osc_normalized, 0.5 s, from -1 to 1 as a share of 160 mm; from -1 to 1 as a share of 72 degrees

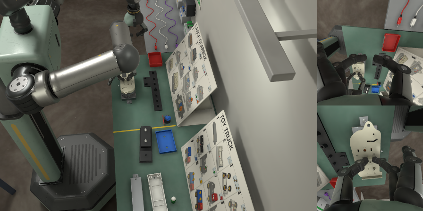R 388 105 83, -5 1 -100, -100 -2 5, 6, tips 0 -13 144, 23 80 144, 0 11 146, -23 86 142. L 451 307 172, -3 0 -100, 100 1 -3, 13, tips 0 16 129, 23 -102 129, 0 -15 131, -23 -102 130. Base. Camera 445 -957 1251, 6 60 -80, 99 -10 0

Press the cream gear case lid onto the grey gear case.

[-0.001, -0.005, -0.043, 0.000, 0.000, 0.000, 1.00, 0.000, 0.000, 0.000, 0.000, 0.000, 0.000, 0.000, 0.000, 0.000, 0.000, 0.000, 0.000, 0.000, 0.000, 0.000, 0.000, 0.000, 0.000, 0.80, 0.000, 0.000, 0.000, 0.000, 0.000, 0.000, 0.000, 0.000, 0.000, 0.000, 0.000, 0.000, 0.000, 0.000, 0.000]
